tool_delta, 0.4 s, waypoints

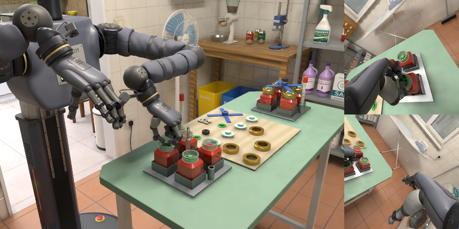R -167 270 625, 0 100 0, 96 0 -28, 96, tips 15 -12 123, 21 106 124, 4 106 125, -13 107 122, -28 104 102. L -20 461 850, 0 100 0, -92 0 40, 2, tips 18 -34 106, 18 -58 108, 7 -44 66, -10 -42 59, -21 -41 53. Base. Camera 557, 0 39 92, 100 1 0

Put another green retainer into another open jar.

R500500500 L500500500500500500505t500504501i499496499m500500499r500500500l500500499 B500500500
